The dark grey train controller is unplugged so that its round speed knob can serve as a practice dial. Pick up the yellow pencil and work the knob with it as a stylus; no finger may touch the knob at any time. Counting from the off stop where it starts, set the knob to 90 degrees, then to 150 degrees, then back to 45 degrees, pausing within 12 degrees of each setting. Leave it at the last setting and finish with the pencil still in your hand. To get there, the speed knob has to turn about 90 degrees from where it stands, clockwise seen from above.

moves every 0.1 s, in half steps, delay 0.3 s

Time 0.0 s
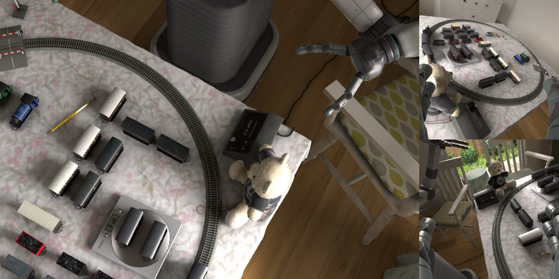C567 R431741458575532442435523427126t500425646i512574647m488574647e393799550 L570736388412536470458471586126t500575645i512426647m488426647e638790458

R500498504 L500496504
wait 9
Le493504493
Le482512484
R498498502 Le471518477
L498498502e467518474
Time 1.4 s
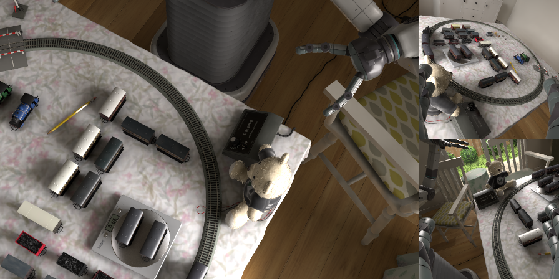C567 R431741458575532442435523427126t500425646i512574647m488574647e393799550 L570736388412536470458471586126t500575645i512426647m488426647e637791458

Le467516474
Lt500498500i500502500m500502500e467516476
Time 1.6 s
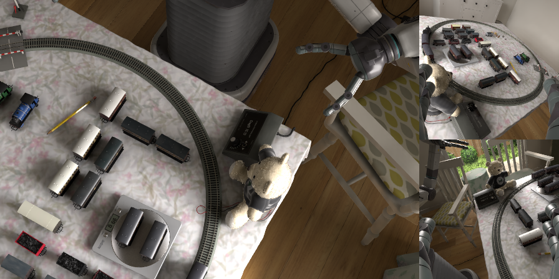C567 R431741458575532442435523427126t500425646i512574647m488574647e393799550 L570736388412536470458471586126t500575645i512426647m488426647e634793455

R497496506 L489500505500500498500t500493500i500507500m500507500
R493496509 L475504507499498494500t500488500i500512500m500512500e491502493
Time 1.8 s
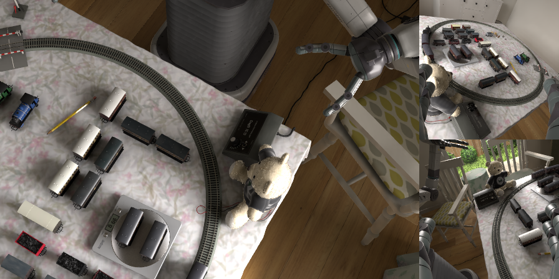C567 R431741458575532442435523427126t500425646i512574647m488574647e393799550 L570736388412536470458471586126t500575645i512426647m488426647e631795453

R487498514 L459510511501498490500t500489500i500511500m500511500
R484498516 L445514514503498488500t500491500i500511500m500511500
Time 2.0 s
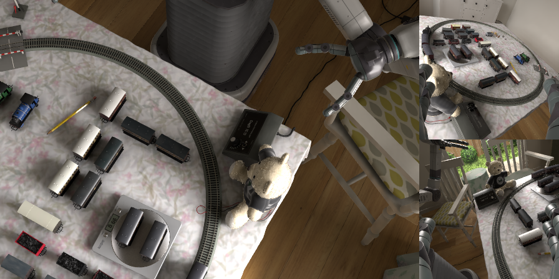C567 R431741458575532442435523427126t500425646i512574647m488574647e393799550 L570736388412536470458471586126t500575646i512426647m488426647e629796452

R480498520 L429522516504496483500t500493500i500511500m500511500
R476498523 L416526520504496481500t500495500i500511500m500511500
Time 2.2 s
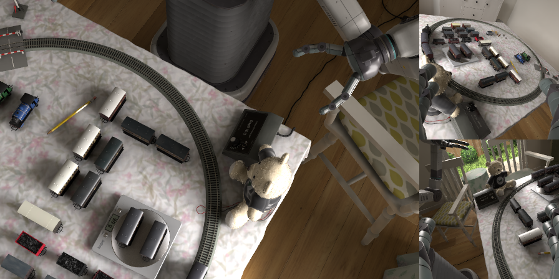C567 R430740459575532442435523427126t500425646i512574647m488574647e393799551 L566737388413538469457472586113t500566646i512435647m488435647e628796451

R473498525 L410528520504496479500t500495500i500511500m500511500
R473496525 L408530521504496479500t500494499i500511497m500511497
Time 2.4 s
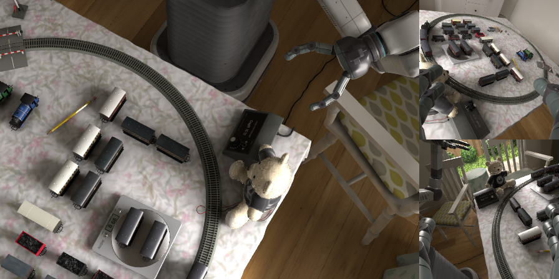C567 R428741460575532442435523427126t500425646i512574647m488574647e393799552 L560739390415543469455473585102t500561646i512441647m488441647e629794451

R475496525 L410530520506498481500t500492500i500511493m500511493e511444477
R475498525 L409532518506498481500t500492500i500512488m500512488e498440466
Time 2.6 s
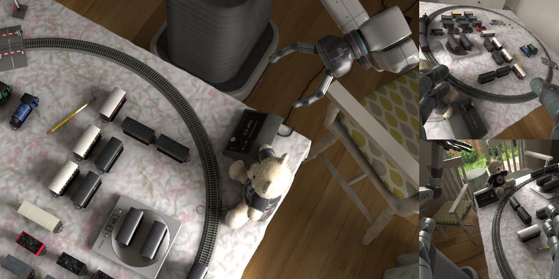C567 R425741463575532442435523427126t500425646i512574647m488574647e392799554 L550743392419550468452475584092t500557646i512448647m488448647e631790449

R475498525 L408532519504496479500t500491498i500512487m500512487e485442455
R475498525 L409530518504496479500t500491494i500511490m500511490e464454446
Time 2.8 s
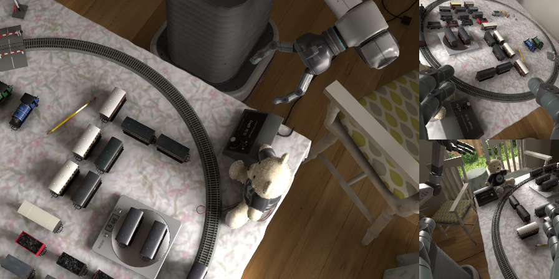C567 R422740465575532442435523427126t500425646i512574647m488574647e392799556 L541747393424557468448478583081t500554646i512456645m488456645e632784447

R475498525 L410532520506496481500t500491491i500510495m500510495e438470437
R475496525 L408532521506496481500t500491488i500509498m500509498e416488433
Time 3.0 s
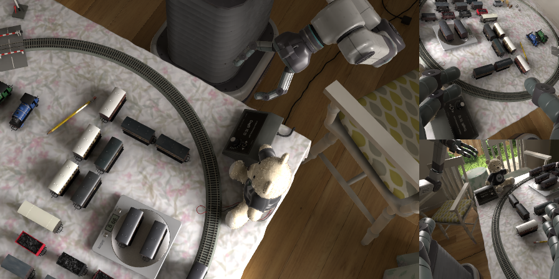C567 R420741468575532442435523427126t500425646i512574647m488574647e392799557 L531751395429563469446480582068t500549646i512464638m488464638e631778443

R478498523 L408532519504496479500t500489489i500507500m500507500
R482496520 L409530518504496479500t500490493i500505500m500505500
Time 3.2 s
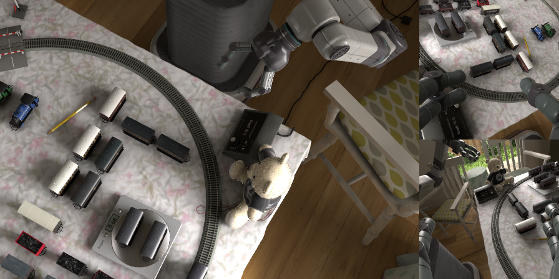C567 R417741470575532442435523427126t500425646i512574647m488574647e392799559 L522754397435569469443483581055t500542642i512470632m488470632e626774437

R488498515 L412534520506496479500t500492497i500505500m500505500
R491496511 L412534520506496481500t500494499i500504500m500504500
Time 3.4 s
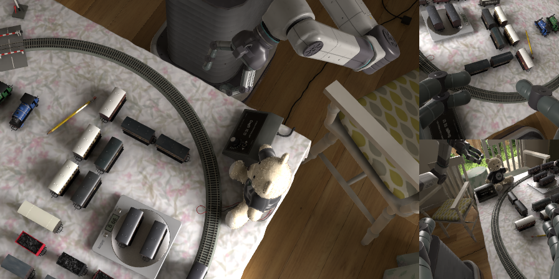C567 R414741472575532442435523427126t500425646i512574647m488574647e391799560 L512759399441574469441486579044t500536635i512476631m488476631e615774429

R495498507 L411534518504496481500t500495500
L411534518504496479500t500493500
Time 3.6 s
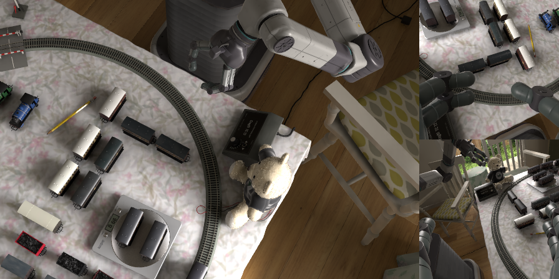C567 R412741474575532442435523427126t500425646i512574647m488574647e391799561 L502763401447579470439489578034t500530630i512478631m488478631e603774424

L411536518506496479500e399476481
L411536518506496481500t500495500e404470487
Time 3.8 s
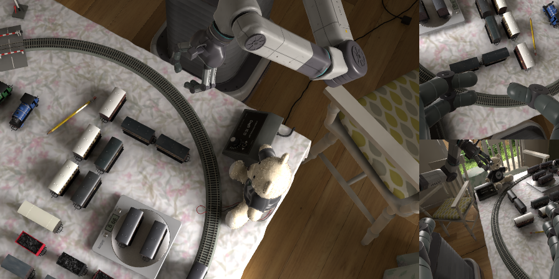C567 R411740475575532442435523427126t500425646i512574647m488574647e391799562 L493767403454584471437492577028t500526630i512481631m488481631e592773421

L411538518504496481500t500499499i500503499m500503499e406462491
L413540518506496481500i500501500m500501500e405466499
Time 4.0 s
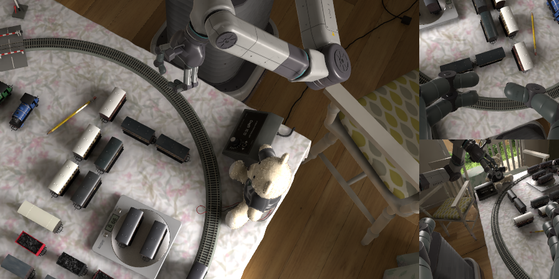C567 R411741475575532442435523427126t500425646i512574647m488574647e391799562 L485770404459587471436495576025t500524630i512482631m488482631e586773420

L413538516506496479500t500499500
L413540518506498481500i500499500m500499500e399466513
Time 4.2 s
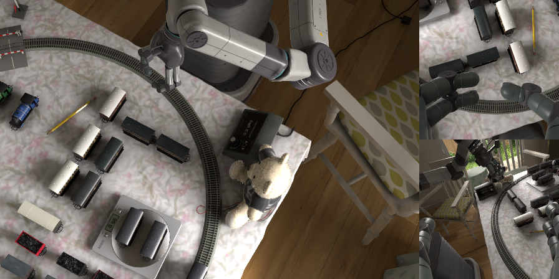C567 R411741475575532442435523427126t500425646i512574647m488574647e391799562 L473775406468591473434499575021t500520630i512482631m488482631e571767418

L415544518504496481500
L417544515504496481500
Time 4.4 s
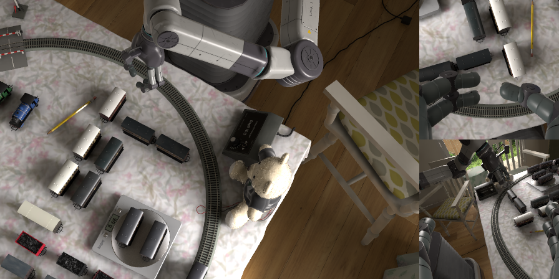C567 R411741475575532442435523427126t500425646i512574647m488574647e391799562 L466779408474593474433502574020t500520629i512483630m488483630e566765418

L419544515506496481500
L419546515506496481500
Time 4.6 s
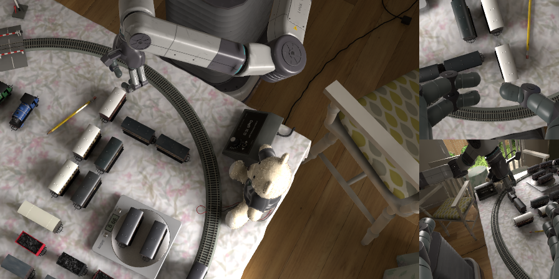C567 R411741475575532442435523427126t500425646i512574647m488574647e391799562 L455785410484596476432507573019t500519630i512483631m488483631e550760421

L419552517506496481500
L423554515504496481500
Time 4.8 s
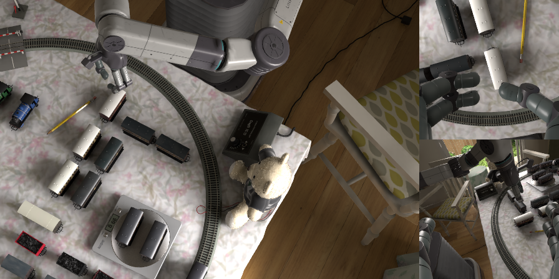C567 R411741475575532442435523427126t500425646i512574647m488574647e391799562 L446790412492597478432510572020t500519630i512482631m488482631e539759425

L437554513504498483500
L453552511505498487500
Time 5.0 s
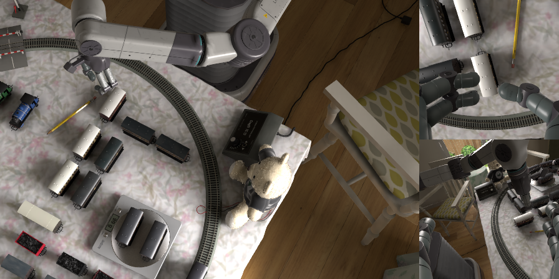C567 R411741475575532442435523427126t500425646i512574647m488574647e391799562 L437795413500598481431514571020t500519630i512482630m488482630e526757432

L472542505503498492500
L488532503501498494500
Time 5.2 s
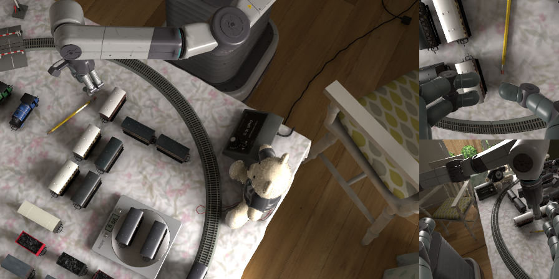C567 R411741475575532442435523427126t500425646i512574647m488574647e391799562 L429802415507598482432518571020t500519630i512482630m488482630e515755441

L498520502
hold
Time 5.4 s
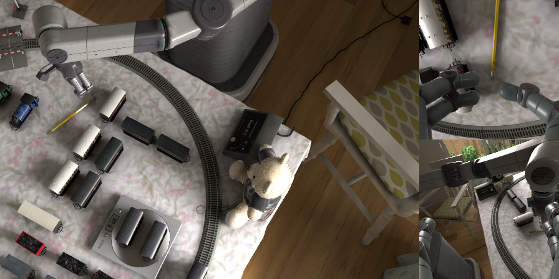C567 R411741475575532442435523427126t500425646i512574647m488574647e391799562 L424807416512598484432520570020t500519630i512482630m488482630e508754449

hold
hold
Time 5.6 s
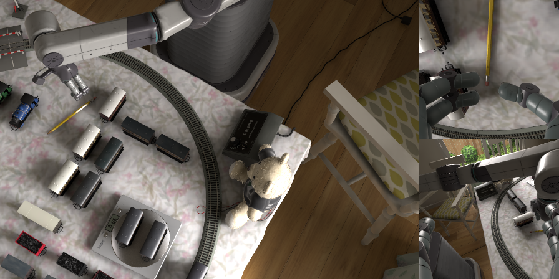C567 R411741475575532442435523427126t500425646i512574647m488574647e391799562 L423811416515598485432521570020t500519630i512482630m488482630e504753454

hold
hold
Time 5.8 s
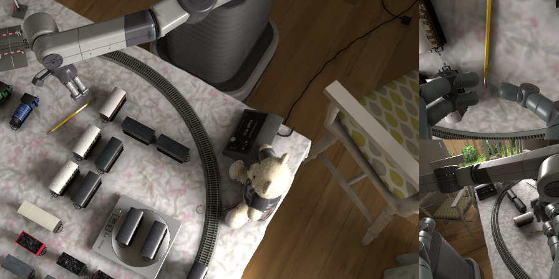C567 R411741475575532442435523427126t500425646i512574647m488574647e391799562 L422811416515598485432521570020t500519630i512482630m488482630e504753454

hold
R504496502
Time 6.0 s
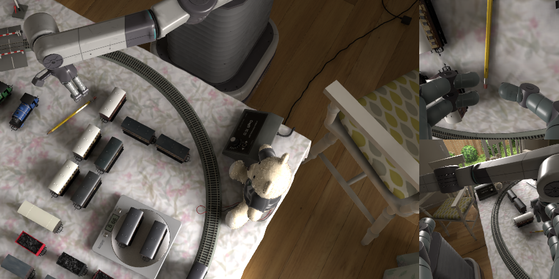C567 R411741475575532442435523427126t500425646i512574647m488574647e391799562 L422811416515598485432521570020t500519630i512482630m488482630e504754454

R506494501
hold
R504494502
hold
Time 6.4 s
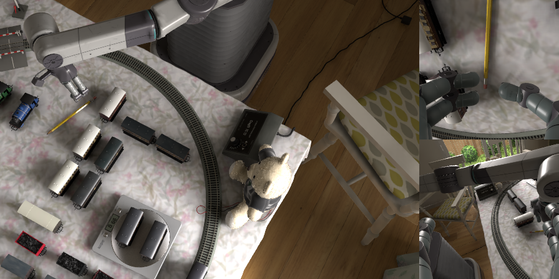C567 R411740475575532442435523427126t500425646i512574647m488574647e391799562 L422811416515598485432521570020t500519630i512482630m488482630e504754454

hold
L510508503
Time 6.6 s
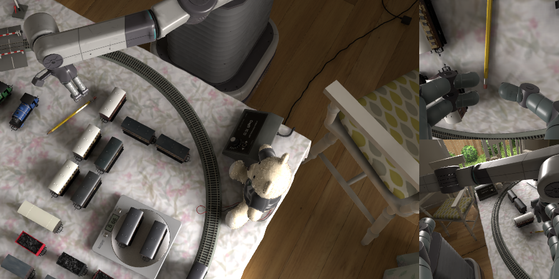C567 R411740475575532442435523427126t500425646i512574647m488574647e391798561 L422811416515598485432521570020t500519630i512482630m488482630e504754454

L516520500
L520536496
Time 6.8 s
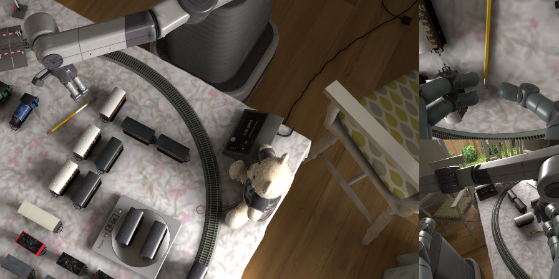C567 R411740475575532442435523427126t500425646i512574647m488574647e391798561 L422811416515598485432521570020t500519630i512482630m488482630e504754454

L519542494
L516542496
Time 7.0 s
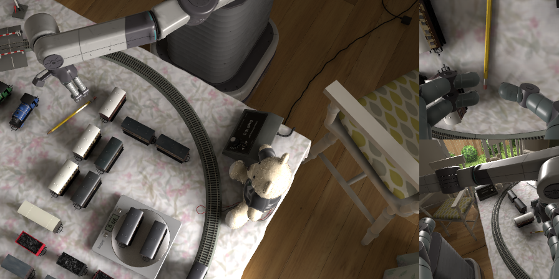C567 R411740475575532442435523427126t500425646i512574647m488574647e391798561 L423813415515598485432521570020t500519630i512482630m488482630e506756452

L514538496
L512532499
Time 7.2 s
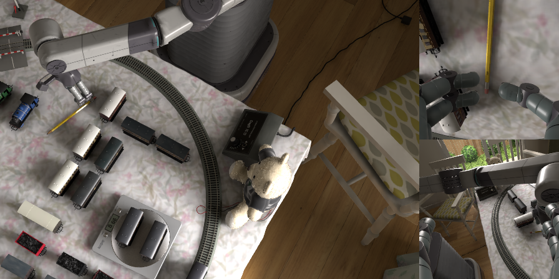C567 R411740475575532442435523427126t500425646i512574647m488574647e391798561 L425819414515598485432521570020t500519630i512482630m488482630e508759450

L510524499
L510518499
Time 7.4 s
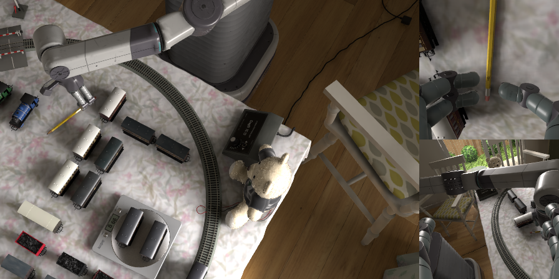C567 R411740475575532442435523427126t500425646i512574647m488574647e391798561 L426823414515598485432521570020t500519630i512482630m488482630e508761449

L508512499
L506504501
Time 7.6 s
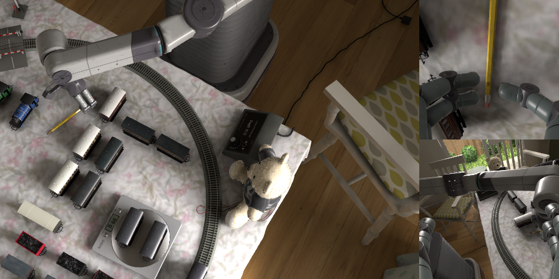C567 R411740475575532442435523427126t500425646i512574647m488574647e391798561 L426826413515598485432521570020t500519630i512482630m488482630e509763449

hold
hold
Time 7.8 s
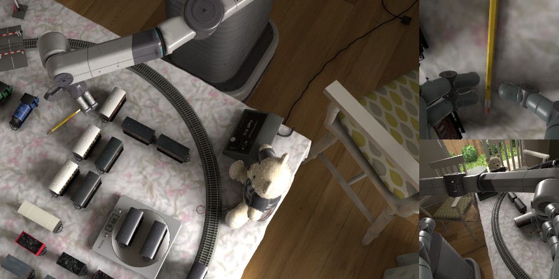C567 R411740475575532442435523427126t500425646i512574647m488574647e391798561 L426828413515598485432521570020t500519630i512482630m488482630e509763449

L506496501
hold
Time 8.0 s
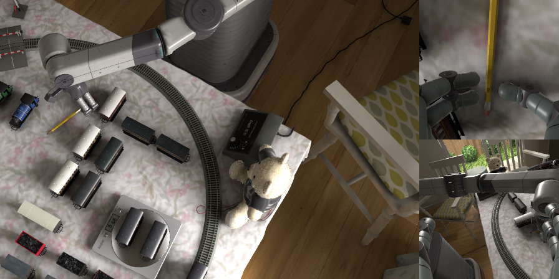C567 R411740475575532442435523427126t500425646i512574647m488574647e391798561 L426828413515598485432521570020t500519630i512482630m488482630e509764449

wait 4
L504500502
hold
L506500503
